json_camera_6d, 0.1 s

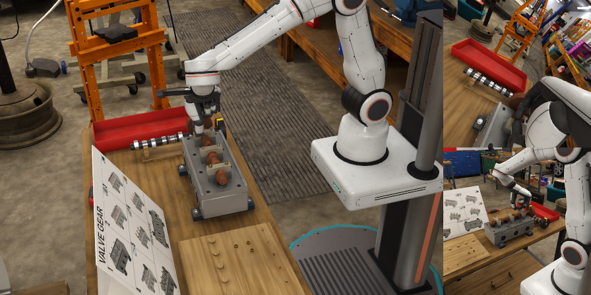R -72 -48 1512, 6 83 56, -14 -55 82, 0, tips 24 54 154, 26 78 157, 9 63 93, -14 59 83, -31 58 75. Base. Camera 958, -5 -83 -56
{"arm": {"position": [-0.072, -0.048, 1.512], "rotation": [-0.988, 0.131, -0.082, -0.142, -0.548, 0.824], "gripper": 0.000, "thumb": [0.024, 0.054, 0.154], "index": [0.026, 0.078, 0.157], "middle": [0.009, 0.063, 0.093], "ring": [-0.014, 0.059, 0.083], "little": [-0.031, 0.058, 0.075]}, "base": [0.000, 0.000, 0.000]}

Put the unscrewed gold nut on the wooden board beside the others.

{"arm": {"position": [-0.073, -0.048, 1.513], "rotation": [-0.867, 0.319, -0.384, -0.496, -0.466, 0.733], "gripper": 0.000, "thumb": [0.026, 0.064, 0.149], "index": [0.028, 0.068, 0.152], "middle": [0.009, 0.063, 0.091], "ring": [-0.015, 0.060, 0.081], "little": [-0.030, 0.058, 0.074]}, "base": [0.000, 0.000, 0.000]}
